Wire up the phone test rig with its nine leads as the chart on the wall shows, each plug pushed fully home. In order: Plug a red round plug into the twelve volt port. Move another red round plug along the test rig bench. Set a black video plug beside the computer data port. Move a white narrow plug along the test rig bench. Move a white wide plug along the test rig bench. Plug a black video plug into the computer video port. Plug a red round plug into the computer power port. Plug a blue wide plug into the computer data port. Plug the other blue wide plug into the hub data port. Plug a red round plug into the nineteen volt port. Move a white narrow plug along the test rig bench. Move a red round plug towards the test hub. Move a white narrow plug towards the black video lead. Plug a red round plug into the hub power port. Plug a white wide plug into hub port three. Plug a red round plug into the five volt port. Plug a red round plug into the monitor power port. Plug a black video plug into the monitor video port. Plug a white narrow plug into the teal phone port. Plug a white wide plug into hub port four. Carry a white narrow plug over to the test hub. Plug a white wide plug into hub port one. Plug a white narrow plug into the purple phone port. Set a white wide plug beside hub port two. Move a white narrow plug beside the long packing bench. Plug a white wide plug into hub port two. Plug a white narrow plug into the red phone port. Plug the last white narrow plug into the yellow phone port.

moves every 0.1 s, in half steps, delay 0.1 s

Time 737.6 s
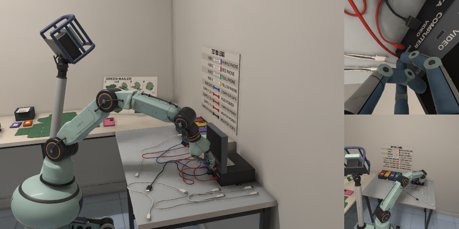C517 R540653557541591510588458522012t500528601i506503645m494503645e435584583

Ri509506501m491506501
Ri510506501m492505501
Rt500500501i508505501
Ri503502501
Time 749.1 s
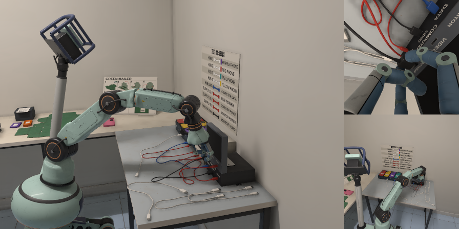C517 R534645559523597506594476524025t500527599i516506638m484506638e438587584

R499504509500500497500t500501502
R499510519501500496500t500501503
R497516532502498494500
R494522543501496491500t500500499
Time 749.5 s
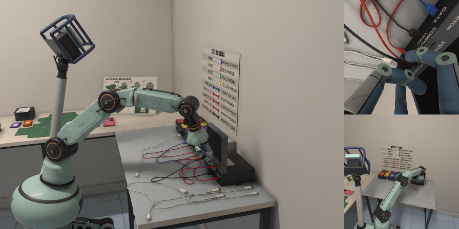C517 R534647562525597506593474524025t500528602i516506638m484506638e435584586

R495526545501496491500
R498528538503496492500
R505526523502498494500
R509518511501500496500
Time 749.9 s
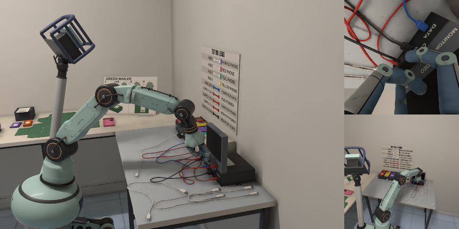C517 R533653571530595509591468527025t500528600i516506638m484506638e432580590

R505508503
hold
hold
R507500500500498500500
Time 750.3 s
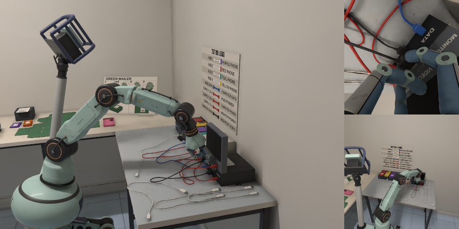C517 R534654572532594509591467527025t500528600i516506638m484506638e433580590

R513500499503496500500
R513500499
R510500500500500500500
R506500502
